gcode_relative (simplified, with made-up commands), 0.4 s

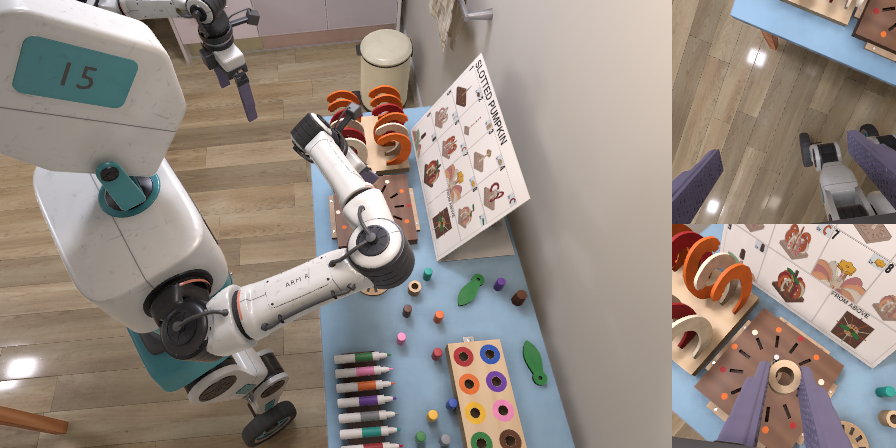R 520 -46 231, 49 -1 -87, -1 -100 1, 29. L 371 281 298, 0 0 -100, 1 -100 0, 128. Base. Camera 136 -567 1138, 24 43 -87, 82 -56 -6

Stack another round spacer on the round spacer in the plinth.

T1 G91 G1 X21.4 Y7.7 Z6.7 A0.4 B0.1 C0.3 S0.0
